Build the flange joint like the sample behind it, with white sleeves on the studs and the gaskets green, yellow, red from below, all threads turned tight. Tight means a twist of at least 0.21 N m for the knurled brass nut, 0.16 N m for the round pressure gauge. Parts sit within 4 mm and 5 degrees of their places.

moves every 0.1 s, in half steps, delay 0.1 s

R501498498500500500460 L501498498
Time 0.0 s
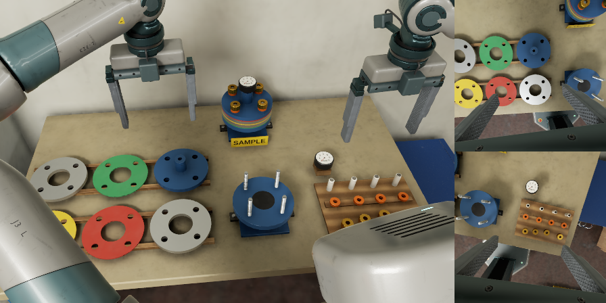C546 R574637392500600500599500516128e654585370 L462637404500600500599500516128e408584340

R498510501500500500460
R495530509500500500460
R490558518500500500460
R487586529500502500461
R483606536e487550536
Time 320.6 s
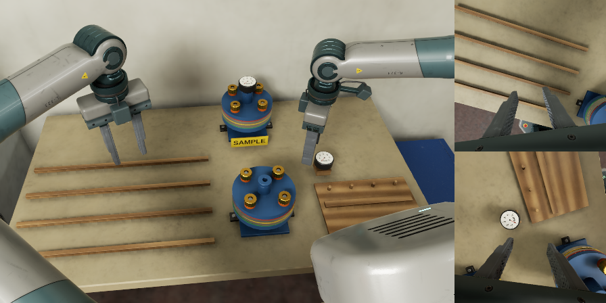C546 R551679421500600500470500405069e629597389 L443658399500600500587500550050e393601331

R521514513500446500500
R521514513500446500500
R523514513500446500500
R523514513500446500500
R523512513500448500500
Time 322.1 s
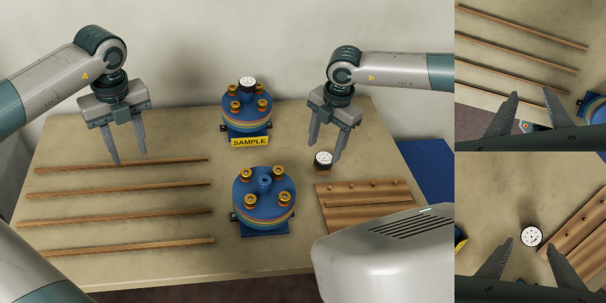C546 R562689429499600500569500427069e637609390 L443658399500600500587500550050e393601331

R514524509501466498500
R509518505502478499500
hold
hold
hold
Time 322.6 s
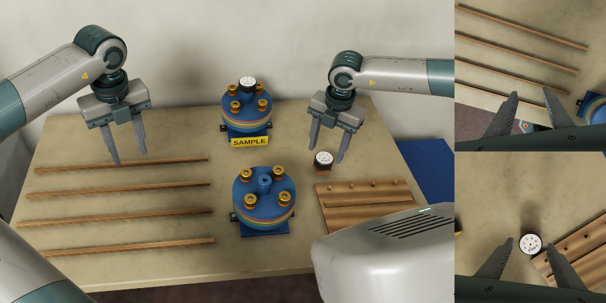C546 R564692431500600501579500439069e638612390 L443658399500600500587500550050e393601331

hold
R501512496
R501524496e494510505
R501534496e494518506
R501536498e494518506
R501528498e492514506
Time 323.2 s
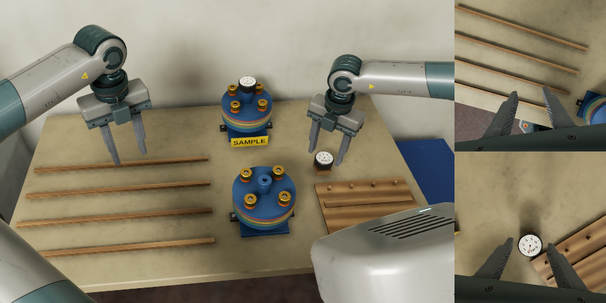C546 R564696430500600501579500439069e638613390 L443658399500600500587500550050e393601331

R501518498
R501510498
hold
hold
R501498496500500500476
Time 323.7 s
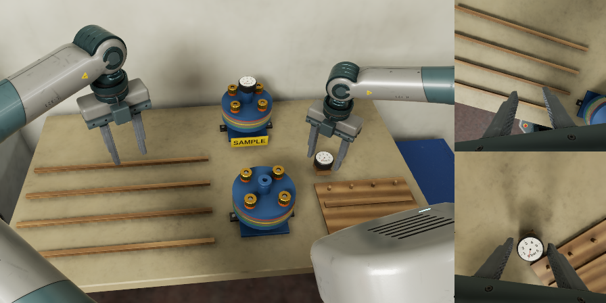C546 R564699430500600501579500439069e638614391 L443658399500600500586500550050e393601331

R501498498
hold
R501498498
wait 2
R501474498499500502490
R501446496
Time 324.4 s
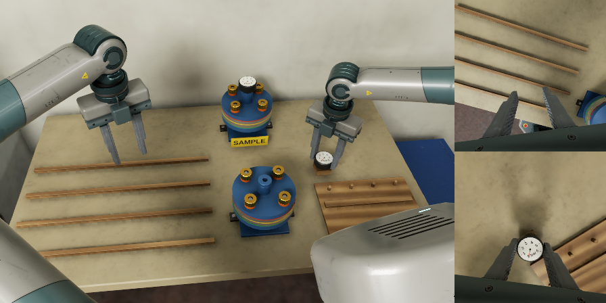C546 R564699430500600501579500439051e638614391 L443658399500600500587500550050e393601331

R494408492
R482382482500500500500
R459378462
R436386443e456432499
R416404426e443436503
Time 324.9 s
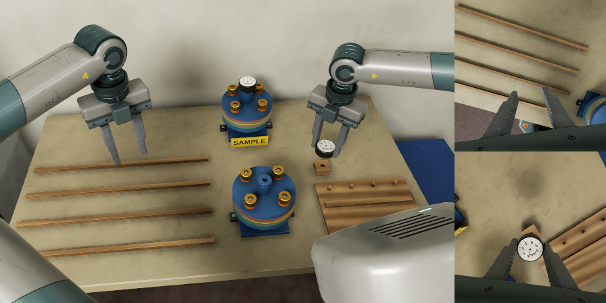C546 R560682427499600501579501439051e636605389 L444658399500600500587500550050e393601331

R404418416e434440505
R398430410e425446506
R397436408e419448506
R393442405
R393448405
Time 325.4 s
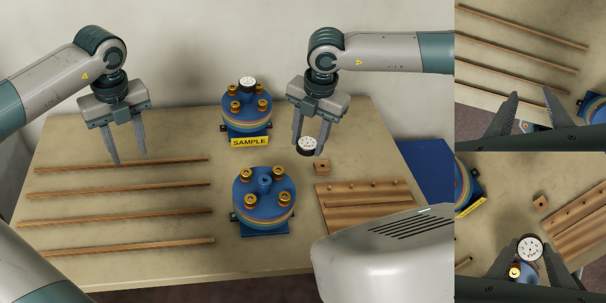C546 R542667412500600501579501439051e622593390 L443658399500600500586500550050e393601331

R391462404
R395476407
R415498424e415484503
R438514443e438494504
R466518467
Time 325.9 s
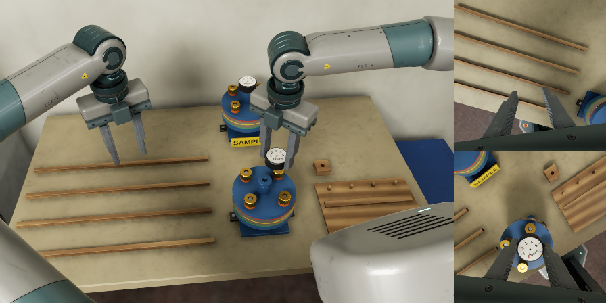C546 R522662395500600501579500439051e606587390 L443658399500600500587500550050e393601331

hold
hold
hold
hold
hold
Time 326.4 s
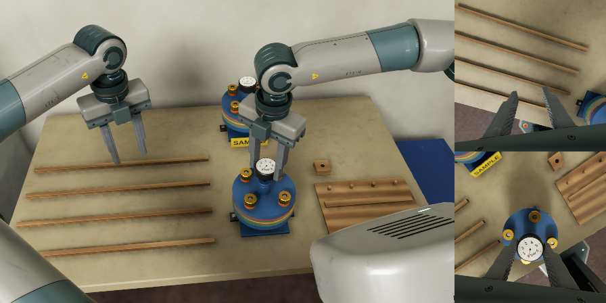C546 R519664393500600500579500439051e604587390 L443658399500600500587500550050e393601331

R501500498
R502502499
R502506499
R502508499
R502508499
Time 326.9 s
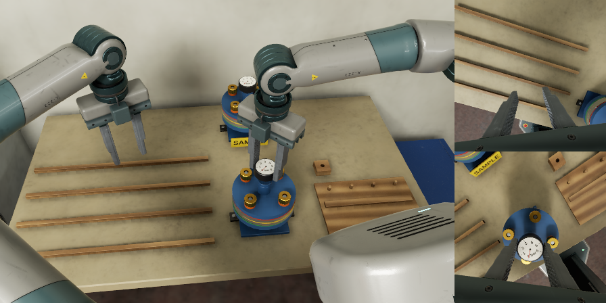C546 R519665393500600500579500439051e604588391 L443658399500600500586500550050e393601331

R502508499
R502508499
hold
hold
R501500498
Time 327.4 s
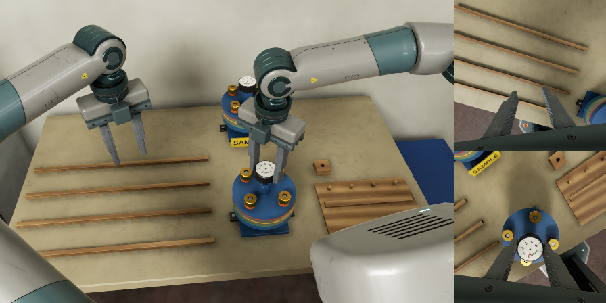C546 R519667393500600500579500439051e604589391 L443658399500600500587500550050e393601331

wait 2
R501500498500544500500
R501500498500588500500
R501500498500624500500e491462483
R501500498500640500500
R501500498500646500500
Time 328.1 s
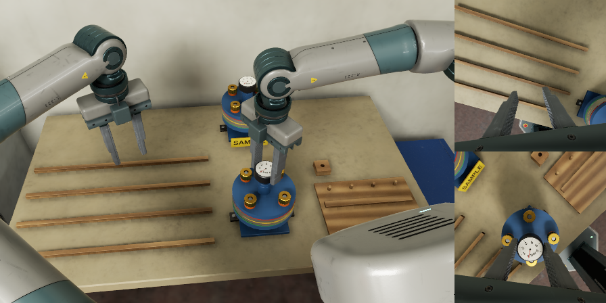C546 R519667393500600500548500412051e603584389 L443658399500600500587500550050e393601331

R501500498500648500500e487452475
R501500498499650502500
R501500498499650502500
R501500498500650500500e478448468
R501500498500650500500
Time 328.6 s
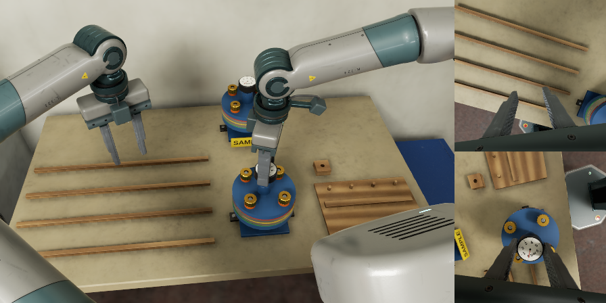C546 R519667393500600500454500411051e600575384 L443658399500600500587500550050e393601331

R501500498499650502500
R501500498499650502500e470446462
R501500498500650500500
R501500498500650500500
R501500498500650500500
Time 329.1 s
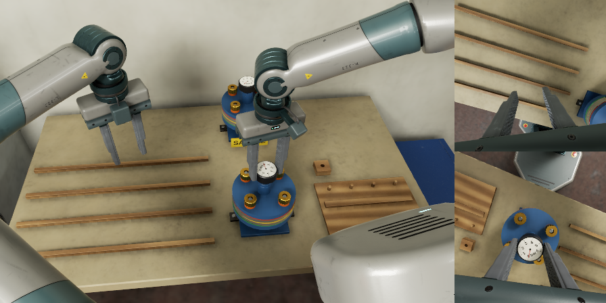C546 R519667393500600500401500489051e594563376 L443658399500600500587500550050e393601331

R501500498502650501500
R501500498502648501500
R501500498502646501500
R501500498500628500500e461470463
R501500498502596501510e475484478
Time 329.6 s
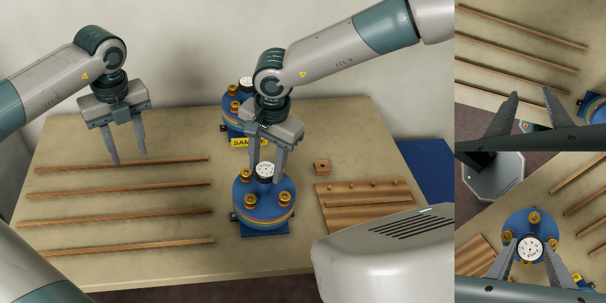C546 R519667392500600500435500576051e586554366 L443658399500600500587500550050e393601331

R501500498500524500508
R502500499500450500500
R504498499500392500500
R504498499500364500500
R502498499502354501500
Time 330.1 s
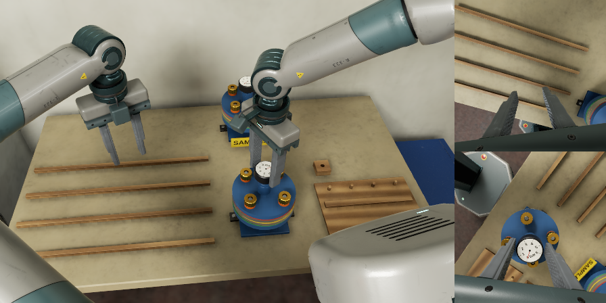C546 R519667392500600500431500572059e590558370 L443658399500600500586500550050e393601331

R502498499502350501500
R501498498500350500500e536562553
R502498499500348500500
R502498499500348500500
R502498499500348500500e526562544
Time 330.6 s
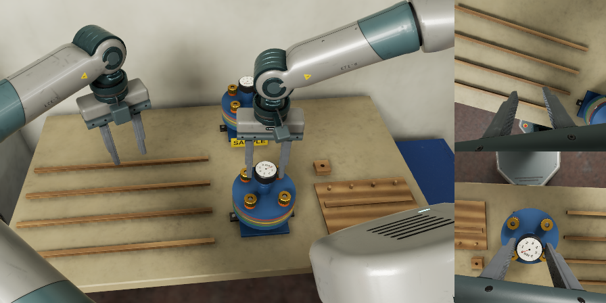C546 R519667392500600500402500482059e597569380 L443658399500600500587500550050e393601331

R502498499500350500500
R502498499500350500500
R502500499500350500500e517558534
R502500499500348500500
R502500499500348500500
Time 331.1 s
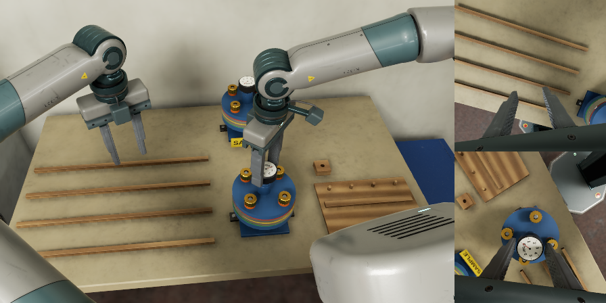C546 R519667393500600500461500408059e601580387 L443658399500600500587500550050e393601331

R502498499500348500500e511554526
R502498499500348500500
R502498499500348500500
R503498497500348500500e504546520
R502498499500350500500
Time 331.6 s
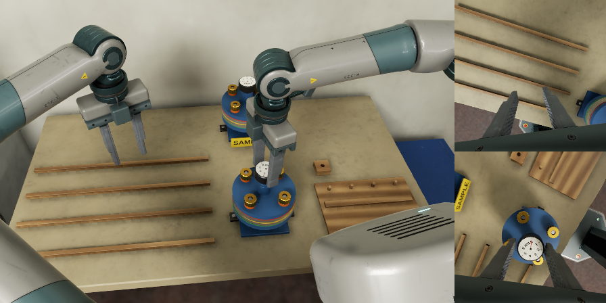C546 R519667393500600500556501417059e604590391 L443658399500600500587500550050e393601331

R502498499500350500500
R502498499500348500500
R502498499500348500500e499544516
R503498497501348498500
R502498499501348498500
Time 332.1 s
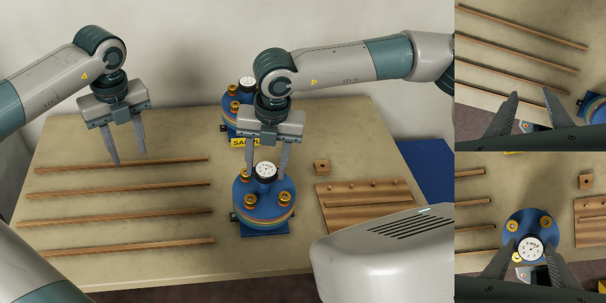C546 R519667393499600500600501502059e604597395 L443658399500600500587500550050e393601331

R501500496500348500500
R502498499500348500500e496540511
R502498499500352500500
R502498499502370501500
R503498497500396500485
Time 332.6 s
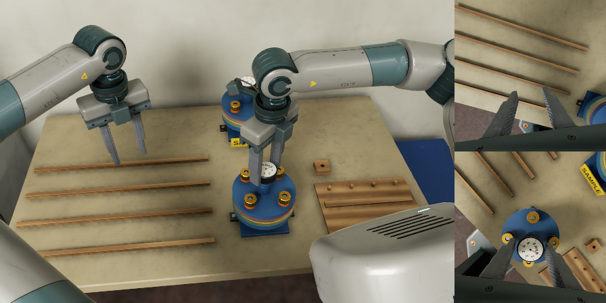C546 R519667393500600500554500584059e604605397 L443658399500600500586500550050e393601331

R501498498500428500500
R502498499500458500500
R502498499500478500500
hold
R502498499500496500490
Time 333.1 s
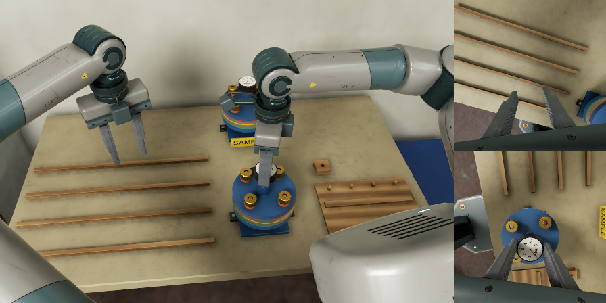C546 R519667393500600500516500599051e603607397 L443658399500600500587500550050e393601331

hold
hold
hold
R502500499500544500500e503486497
R502500499500588500500
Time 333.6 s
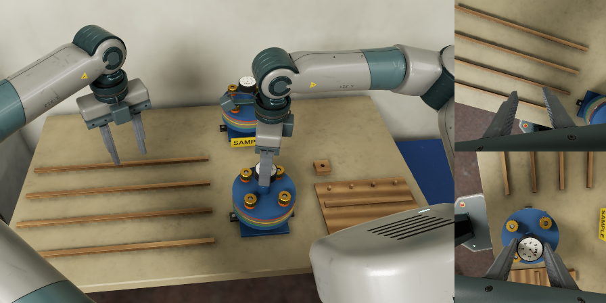C546 R519667393500600500518500598051e603607397 L443658399500600500586500550050e393601331

R502500499500626500500
R502500499500642500500
R503500497500648500500e501466490
R501500496500650500500
R501500496500650500500
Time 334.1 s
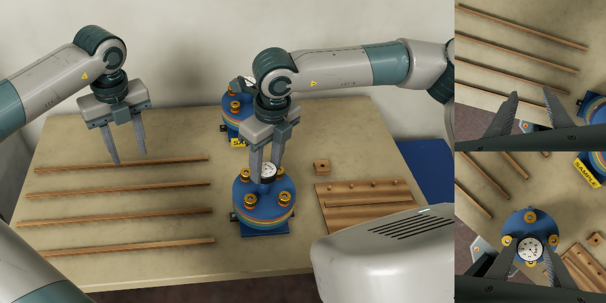C546 R519667393500600500587500549051e604600395 L443658399500600500587500550050e393601331

R501500496500650500500
R501500496500650500500e498462487
R501500496500652500500
R501500496500652500500
R501500496500652500500e495458484
